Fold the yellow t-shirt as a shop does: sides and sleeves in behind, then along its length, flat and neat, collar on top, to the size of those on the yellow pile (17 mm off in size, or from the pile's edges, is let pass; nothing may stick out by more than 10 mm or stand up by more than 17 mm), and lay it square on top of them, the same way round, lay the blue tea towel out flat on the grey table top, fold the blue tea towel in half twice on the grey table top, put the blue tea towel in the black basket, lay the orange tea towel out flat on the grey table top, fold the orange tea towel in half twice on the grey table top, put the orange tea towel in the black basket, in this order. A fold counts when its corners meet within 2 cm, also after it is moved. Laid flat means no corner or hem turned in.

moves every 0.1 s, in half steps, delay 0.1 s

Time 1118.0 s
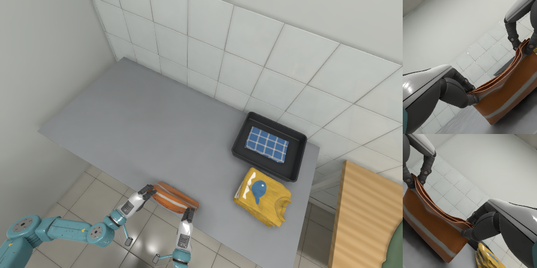C562 R501699267518566573516425564001t516536625i521553626m504551626e542688166 L462699287546566559459575448000t516465625i524451625m503450626e357699249

R513462524485500504500 L513462524489500508500
R512462526486500502500 L512462526489500508500
R512462526488500502500 L514462526489500508500
R514464526489500504500 L514462526489500508500
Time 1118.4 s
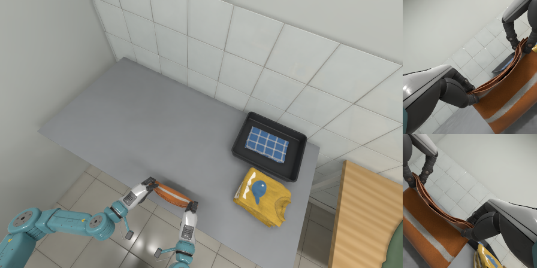C562 R503691272517574565518433572001t516536625i521553626m504551626e542680171 L464691292542574553454567442000t516465625i524451625m503450626e361692254

R514466528492500503500e499460520 L514464528491500507500
R514464530494500501500e497462522 L514466530495500503500
R515466533496500501500 L515468533498500502500
R517470535496500501500 L517468535498500502500e520468513
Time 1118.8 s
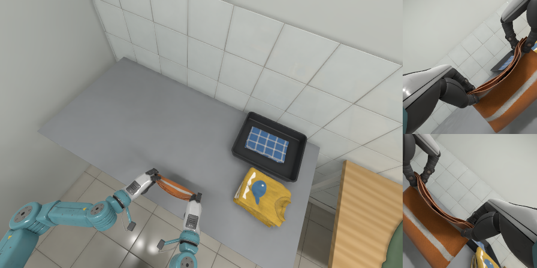C562 R506684278515579560519438576001t516536625i521553626m504551626e542672175 L467684298538579548451561438000t516465625i524451625m503450626e367685258

R519468537 L519468537
R519468537498500500500 L518470539498500502500
R520470539 L520470539
R522472540498500502500 L520470539
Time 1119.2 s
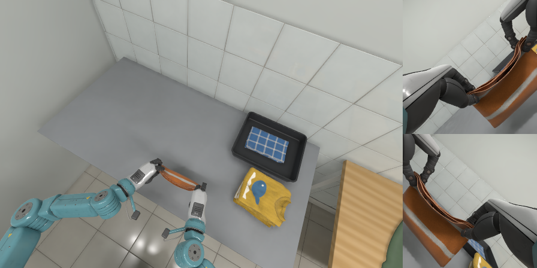C562 R510677286515580558519440578001t516536625i521553626m504551626e540667180 L471677306537580546450559437000t516465625i524451625m503450626e372678260

R520474539 L518474539498500502500
R519476537 L517476537
R515480533500500500500 L515480533
R512482526498500500500 L512484528
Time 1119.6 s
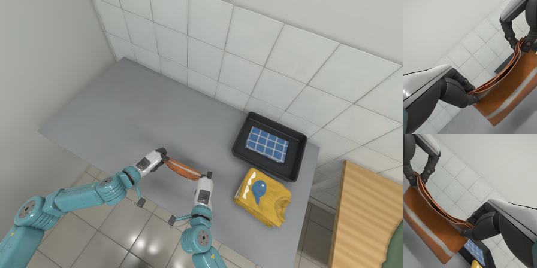C562 R514672294514581557520442579001t516536625i521553626m504551626e536663184 L475671314536582545449558436000t516465625i524451625m503450626e378673262

R509488520 L511488522500500500500
R508492515e493486507 L508492513
R505496509 L505494507
R501496504 L501496504
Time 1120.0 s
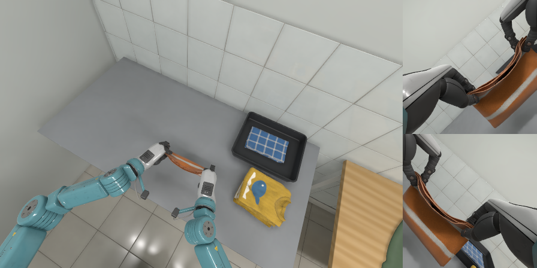C562 R516669299514582556520443579001t516536625i521553626m504551626e534660187 L477669319536582545449558436000t516465625i524451625m503450626e382670262

L500500502
hold
hold
hold
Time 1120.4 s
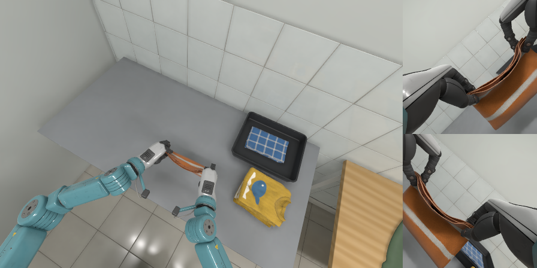C562 R516668300514582556520442579001t516536625i521553626m504551626e534659188 L478668319536582545449558436000t516465625i524451625m503450626e382670262

hold
hold
hold
hold
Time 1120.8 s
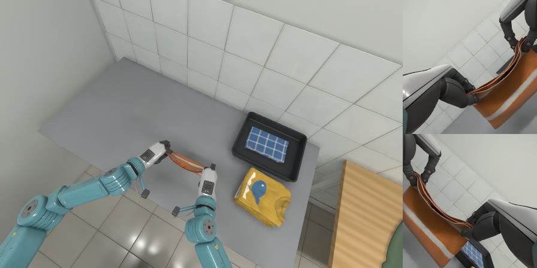C562 R516668300514582556520442579001t516536625i521553626m504551626e534659188 L478668319536582545449558436000t516465625i524451625m503450626e382670262

hold
hold
hold
hold
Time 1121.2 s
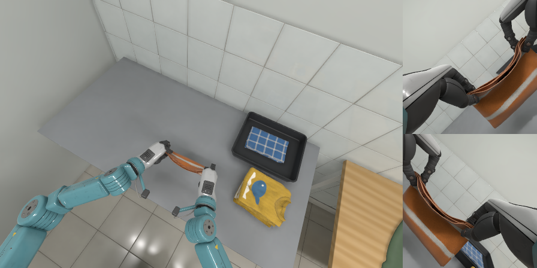C562 R516668300514582556520442579001t516536625i521553626m504551626e534660188 L477669319536582545449558436000t516465625i524451625m503450626e382670262

hold
hold
hold
hold
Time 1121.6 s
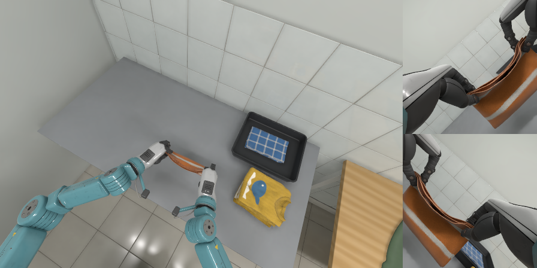C562 R516668300514582556520442579001t516536625i521553626m504551626e534660188 L477668319536582545449558436000t516465625i524451625m503450626e382670262

hold
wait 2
B502499500
B507495500
R502502500 B513490500
